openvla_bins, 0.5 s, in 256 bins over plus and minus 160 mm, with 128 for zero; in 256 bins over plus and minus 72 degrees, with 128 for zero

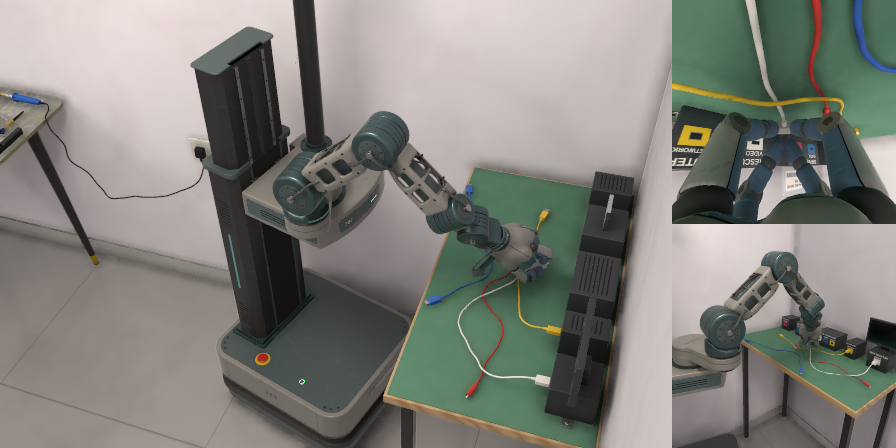R 482 86 1877, 71 32 62, 19 -94 26, 13, tips 0 -22 156, 23 0 157, 0 11 152, -9 0 152. Camera 1401, -6 -74 -67

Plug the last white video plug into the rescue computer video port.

133 103 104 130 165 162 0 128 133 125 121 128 123 128 121 123 135 128 123
